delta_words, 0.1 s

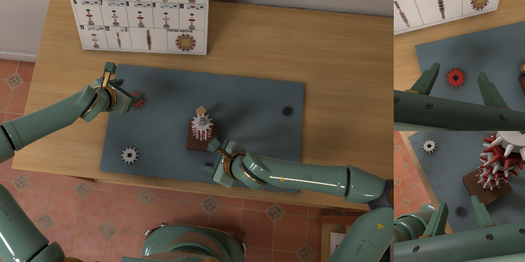R 13 996 143, -51 82 25, 40 -3 91, 43. L -219 1016 356, 33 82 46, 82 -1 -57, 70. Base. Camera 1125, -2 98 22, 100 2 0

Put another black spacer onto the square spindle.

R left 1 down 43 near 9 ccw 8 L right 0
